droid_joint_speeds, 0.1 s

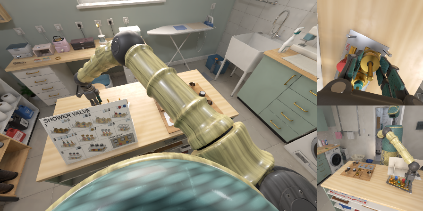R joints 106 -19 35 59 -37 -54 144, 818 260 928, 0 -1 -100, 100 -5 0, 46. Torso joints 771. Base. Head -16 50. Camera 124 -21 1615, 61 -18 -77, -27 -96 0

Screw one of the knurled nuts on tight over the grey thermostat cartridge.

[0.01, -0.02, -0.01, 0.00, 0.01, 0.00, 0.05, 0.49, 0.000, 0.000, 0.000, 0.00, 0.00, 0.00]
